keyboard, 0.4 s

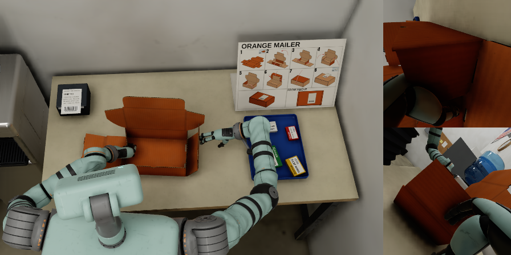R 113 1489 726, -41 91 2, -91 -42 3, 64, tips 13 1 105, 18 77 106, 3 77 105. L -206 1548 734, -1 72 70, -100 -3 1, 0, tips 13 -33 104, 18 -44 105, 3 -42 105. Base. Camera 1572, 2 88 47, 100 -3 0

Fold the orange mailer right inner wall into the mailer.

R> a54 r10 w1 index -1 1 0
